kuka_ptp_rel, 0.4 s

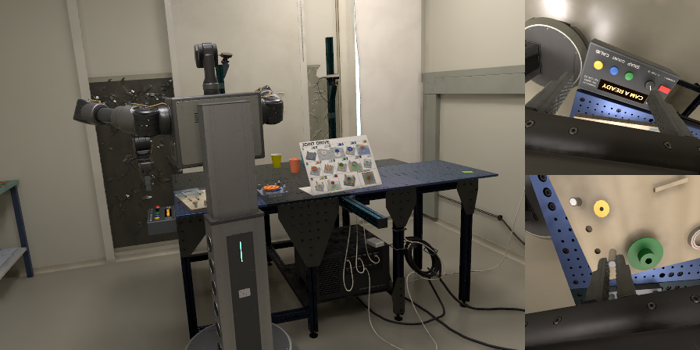R joints 100 22 -123 122 -61 -7 96, 418 -175 116, 1 -1 -100, 100 0 1, 10. L joints 101 39 -117 128 -69 -5 85, 413 265 148, 0 0 -100, 100 0 0, 102. Torso joints 786. Base. Camera -1632 426 574, 92 -34 -20, -36 -93 -7

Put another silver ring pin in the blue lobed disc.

R: PTP_REL {A1 3.98, A2 14.22, A3 -2.34, A4 5.61, A5 -1.59, A6 0.09, A7 -9.25}
R: GRIP(0.0)
L: PTP_REL {A1 0.34, A2 0.08, A3 0.12, A4 0.15, A5 -0.14, A6 0.36, A7 0.09}
SET_torso({t1 -2.6})
